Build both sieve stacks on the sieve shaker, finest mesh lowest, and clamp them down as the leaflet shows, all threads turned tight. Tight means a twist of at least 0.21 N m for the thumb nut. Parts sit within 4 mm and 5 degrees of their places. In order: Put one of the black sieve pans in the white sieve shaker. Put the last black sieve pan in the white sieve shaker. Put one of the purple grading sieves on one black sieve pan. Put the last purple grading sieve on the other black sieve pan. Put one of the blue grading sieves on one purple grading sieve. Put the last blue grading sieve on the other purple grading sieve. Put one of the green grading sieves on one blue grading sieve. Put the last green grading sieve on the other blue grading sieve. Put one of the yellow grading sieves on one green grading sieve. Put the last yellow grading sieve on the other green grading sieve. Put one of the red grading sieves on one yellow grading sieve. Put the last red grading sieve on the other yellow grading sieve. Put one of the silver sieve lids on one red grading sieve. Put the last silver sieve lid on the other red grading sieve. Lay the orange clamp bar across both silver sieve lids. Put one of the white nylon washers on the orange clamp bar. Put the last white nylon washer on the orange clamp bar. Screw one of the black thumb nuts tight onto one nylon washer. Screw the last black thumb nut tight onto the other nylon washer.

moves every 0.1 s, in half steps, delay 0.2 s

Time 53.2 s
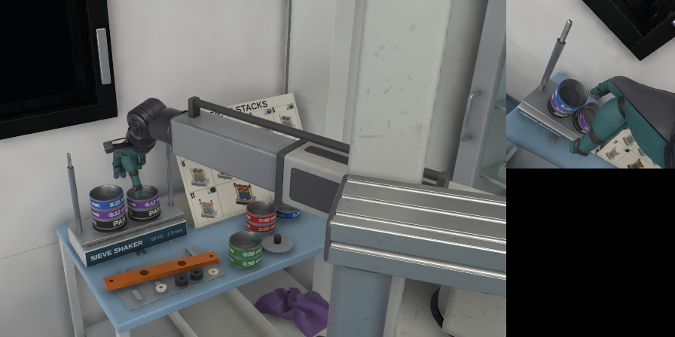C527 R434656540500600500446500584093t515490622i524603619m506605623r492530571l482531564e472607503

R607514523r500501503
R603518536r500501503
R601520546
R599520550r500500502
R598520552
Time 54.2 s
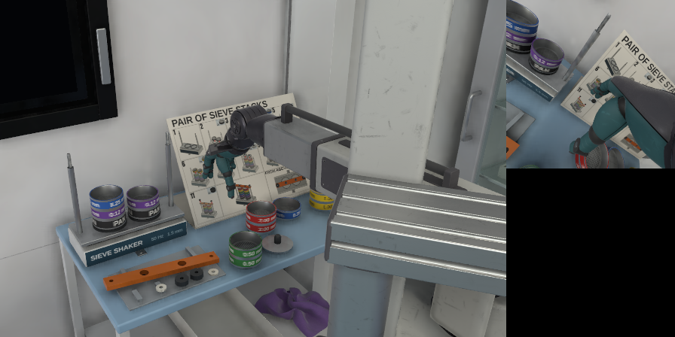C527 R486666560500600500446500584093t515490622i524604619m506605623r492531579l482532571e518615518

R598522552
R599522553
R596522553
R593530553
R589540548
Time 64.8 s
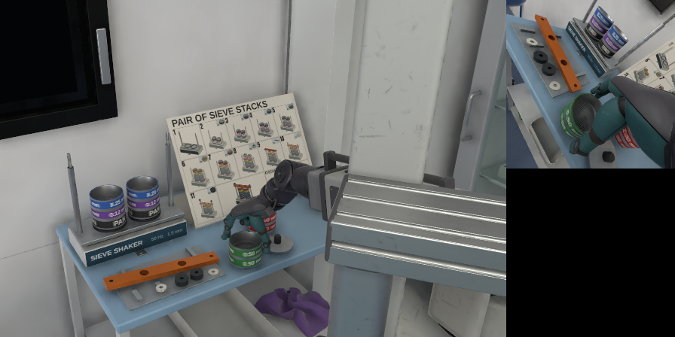C527 R498689528500600500415500552093t515490622i524604619m506605623r491532578l482533570e536633496

hold
Rt500502500i500498501m500499500
Rt500505500i500495502m500495500
Rt500508499i500493502m500492499
Rt500510500i500491503m500490500
Ri500495501m500496500
Ri500499500r500499499l501500500
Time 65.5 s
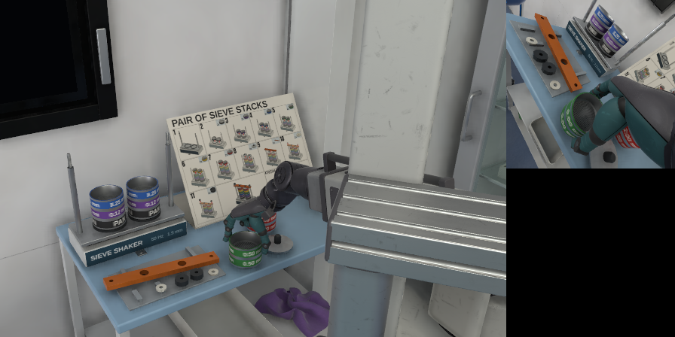C527 R498689528500600500415500552083t515499622i524596621m506597623r491532578l482533570e536634496

Rt500510501i499496501m500497500r500499496l501499497
Rt501517500i499492501m500493500l501499496
R501496502r500499496l502499496
R498480501t501518499i499488502m500492500r500499496l502500496
R491458502t501520498i499486502m500490499r500499496l501500496
R468442506500504500500r500499496l501499496
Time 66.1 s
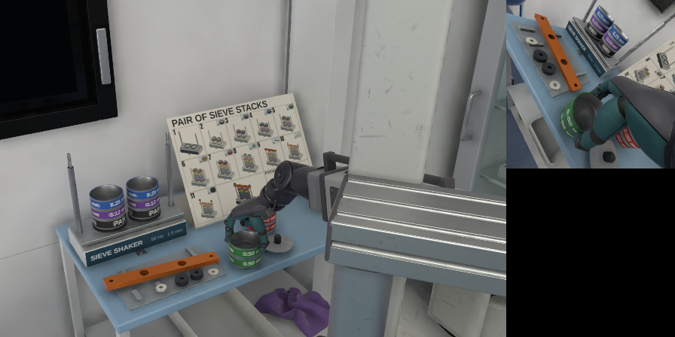C527 R498688528500600500415500552075t515503622i524595622m506592623r491530574l483531565e536632496

R444436510500510500500t501521499r500499496l500499496
R421436514500514500500i499488502m500493500r500499496l500500496
R410438517500516500500t501520499i500490502m500494500r500499496
R405442517500518503500t501518499i500491501m500495500r500500496l500500498
R403446515500518503500t502521499i499489502m500494500r500500496
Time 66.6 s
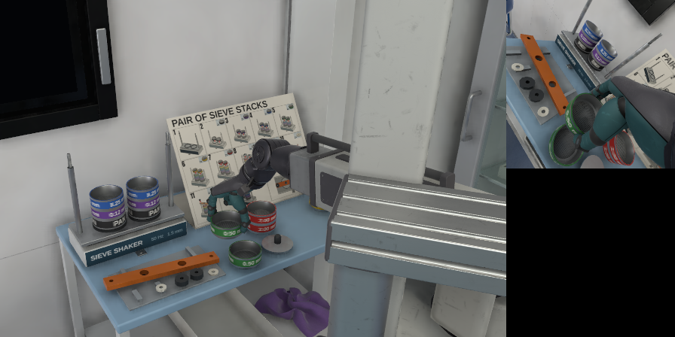C527 R482673531501600500420501560075t514502622i524593622m506590623r492528568l483531558e521620498

R403448515501516502500t502522499m500493500
R402448517501516502500m500493499r500500497
R400450518501516502500
R400456518500516500500
R399460522501516502500
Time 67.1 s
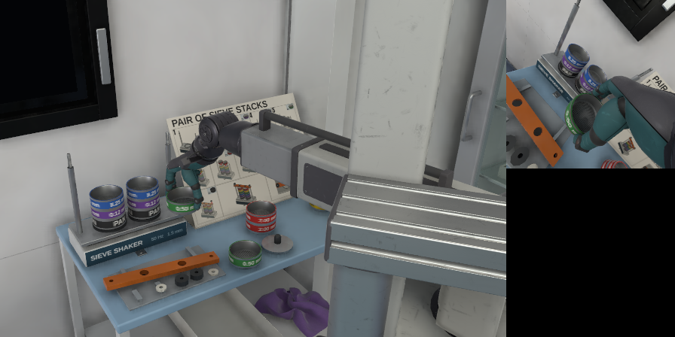C527 R456659535501600500430501571074t514502622i524593622m506589623r492528565l483531556e496609500

R397468523501516502500
R394476526501516502500
R395488527500516503500
R402498527500514503500
R417506525501512502500
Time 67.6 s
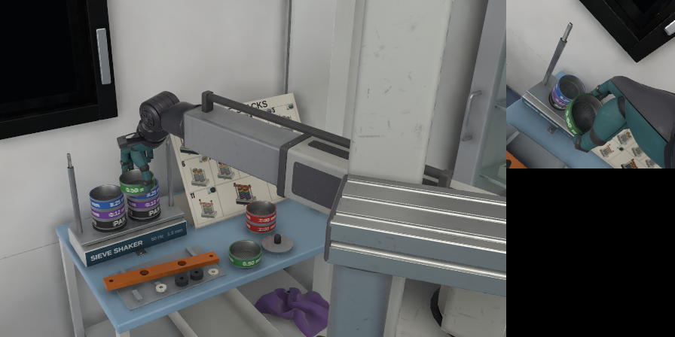C527 R428652541501600500441501581074t514502622i524593622m506589623r492528565l483531556e467603505

R440514519
R466520513
R488514505
R498504501
hold
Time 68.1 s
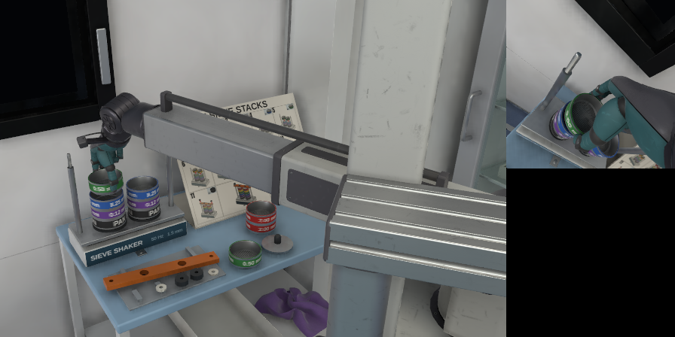C527 R414656545500600500446500584074t514502622i524593622m506589623r492528565l483531556e452606508

hold
R501504504
R502510506t503523499
R502514506
R503514503
R503514503
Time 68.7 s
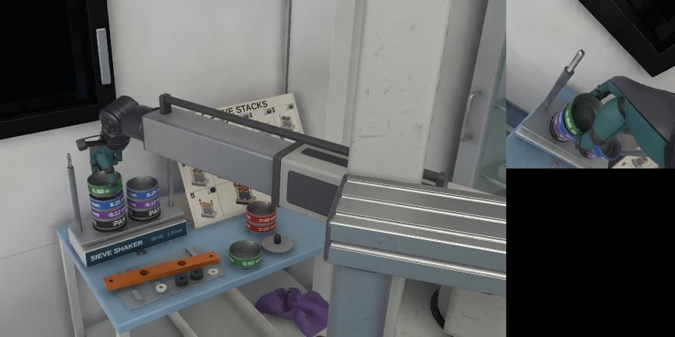C527 R413658545500600500446500584074t515502622i524593622m506589623r492528565l483531556e452608509

R501512502
R503506500
R503502500
hold
hold
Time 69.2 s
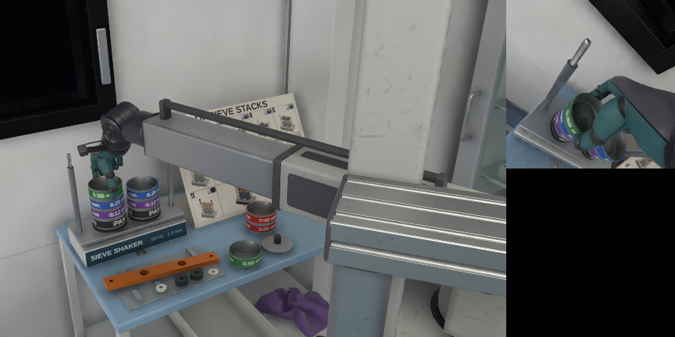C527 R413660545500600500446500584074t515502622i524593622m506589623r492528565l483531556e452610509

Rt501511500i499495501m500497500r500500499
R501500502t500501500i500501500m500501500r500500501
Rt500499500r499500500
R503494500r500500499
R506480501t500499500i500501500m500501500r500500499
R508464501t500499500
R526452500500498500500t500495500i500504499m500505500r500501500
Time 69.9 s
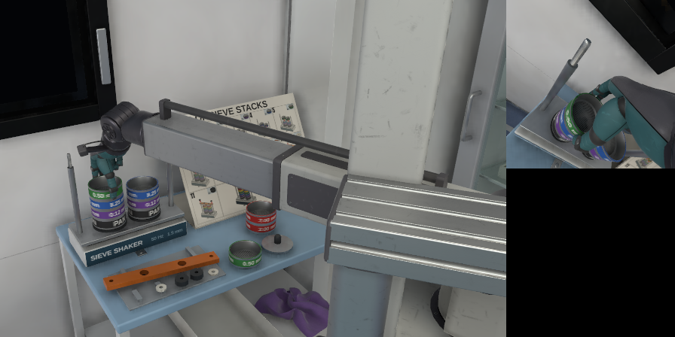C527 R413660545500600500446500584078t515500622i524595622m506591623r492528565l483531556e452609509

R547452497500494500500t500493500i500506498m500510500r500500503l500500502
R576466494500490500500t500492500i500507498m500513500r500502506l500500508
R596486493499488498500r500502506l500500506
R606504490497486500500r500502506l499501509
R606518487498486501500
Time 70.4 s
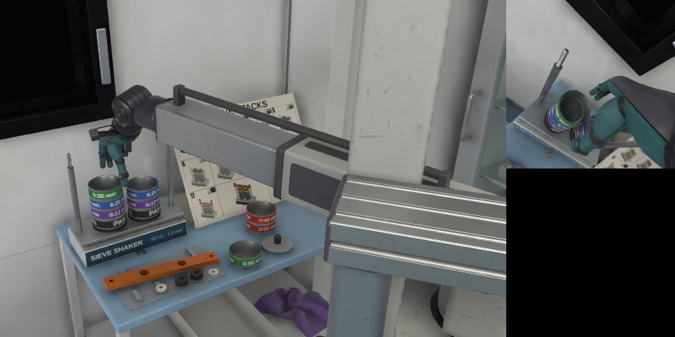C527 R425650544500600501442500581093t515491622i524602620m506603623r492529570l483530561e466601508

R601532484500486500500r499501503l500501505
R600542482499486498500r499501503
R597548482499486498500l500501502
R594550479500486500500l500501502
R591552479500486500500
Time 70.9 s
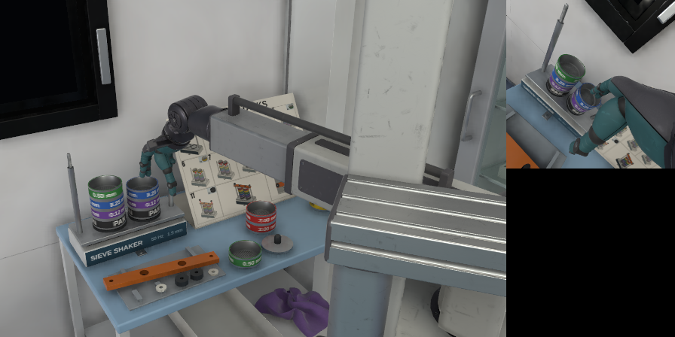C527 R451658540500600500432500573093t515490622i524603619m506605623r491532577l482531569e493609504

R591554479499486498500
R591556479499488498500
R593554480499488498500
R591554481499486498500
R590554480499486498500
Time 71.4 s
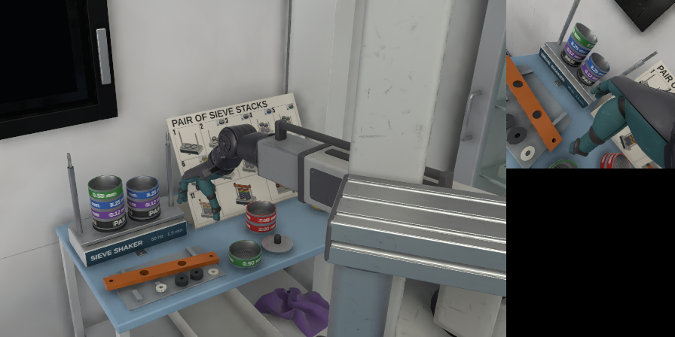C527 R474672534500600500423499564093t515490622i524603619m506605623r491532578l481532570e516621499

R583550481500488500500
R571546482500490500500
R554538489
R536528493
R519514497499500498500
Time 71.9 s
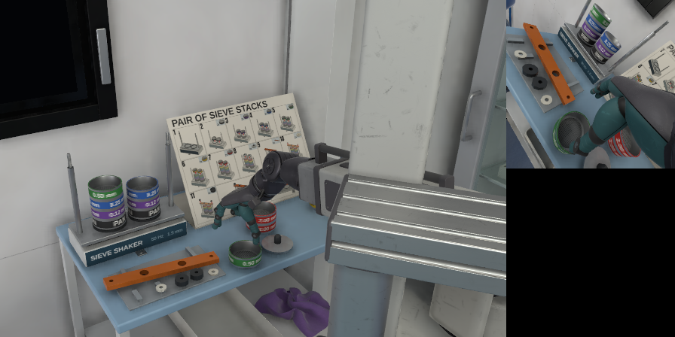C527 R495685529499600501417499555093t515490622i524603619m506605623r491532578l481532570e534631496

hold
hold
hold
R503518500
R502538499
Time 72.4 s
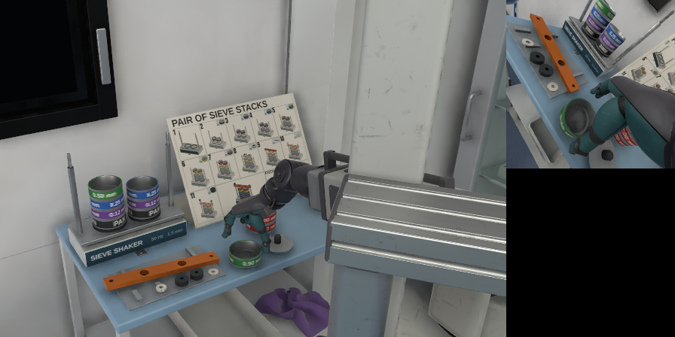C527 R498688528500600500417500555093t515490622i524603619m506605623r491532578l481532570e536632495

R500542500
R501534502
R504520502
hold
hold
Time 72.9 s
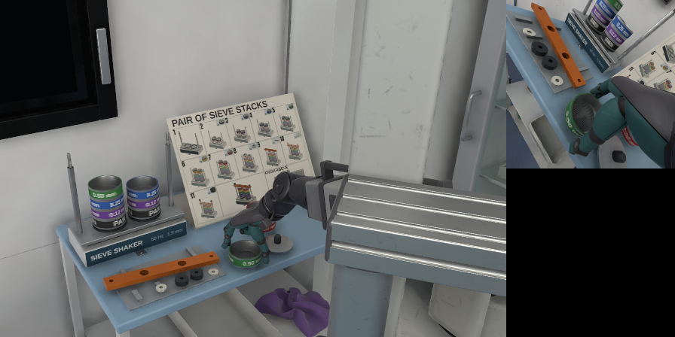C527 R498696528500600500417500555093t515490622i524603619m506605623r491532578l481532570e535639496

R501498502
Rt500502500i500499501m500498500
Rt500505500i500495502m500494500
Rt500508500i500492502m500491500
Rt500510500i500491503m500490500
Rt500508500i500495501m501500500
Rt500507500i500497501m500495500r500499499l501500500
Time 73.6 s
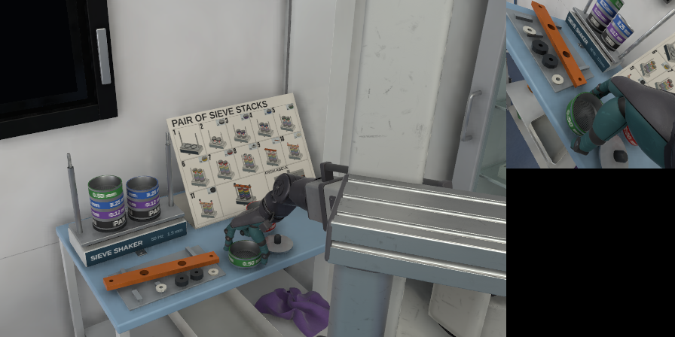C527 R498696528500600500417500555083t515498622i524595621m506596623r491532578l481532570e535639496

Rt500512500i499494501m500492500r500499496l501500497
Rt501519500i499490502m500488500l502499496
R501496502r500499496
R498480501t502519500i499488502m500492500r500499496l502500496
R494460502r500499496l502500496
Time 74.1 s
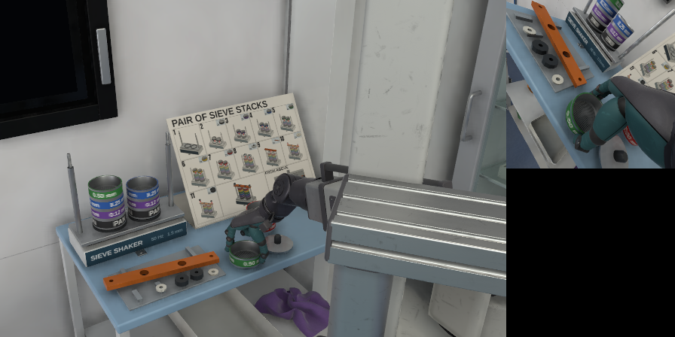C527 R498696528500600500417500555075t515501622i524594622m506590623r491531575l483531566e535639496

R475442505500504500500t501521499i499490501m500494499r500499496l501500496
R454432510500510500500r500499496l501499496
R433430514498514501500t501521499r500499496l500499496
R422432518498514501500r500499496l500500497
R416436518500514500500r500500496
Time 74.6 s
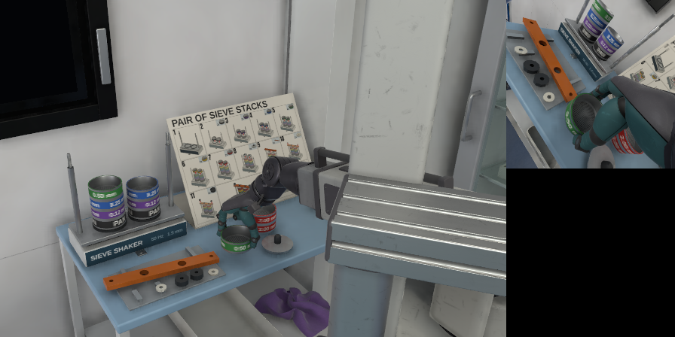C527 R489682530500600500420500560075t515501622i524592622m506589623r491529569l483530559e527628496

R413438518501516502500r500500496
R413438518501516502500
R413438518501516502500t502521499r500500496l501500500
R413440520501516502500
R413442523500516503500
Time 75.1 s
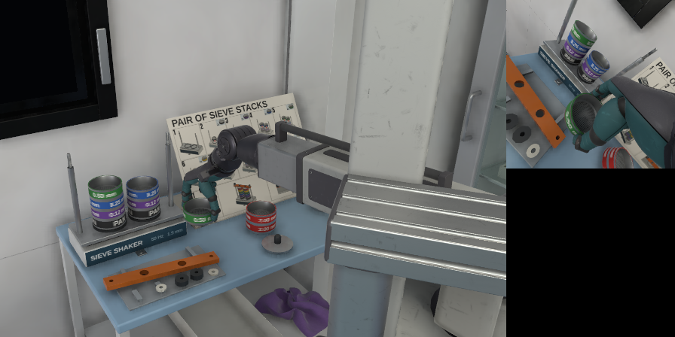C527 R466666534501600500429501571075t515501622i524592622m506589623r492529565l483531557e505615499

R415446532498514501500
R418452539500514500500
R426464551501514502500
R435476559501514502500
R446492566501512502500
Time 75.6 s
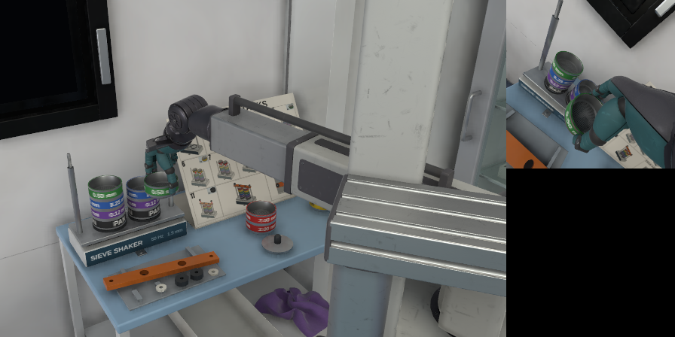C527 R444653543501600499440501580075t515501622i524592622m506589623r492529565l483531556e482604507

R457502567501510502500
R473514551501506502500
R486520533
R496516514
hold
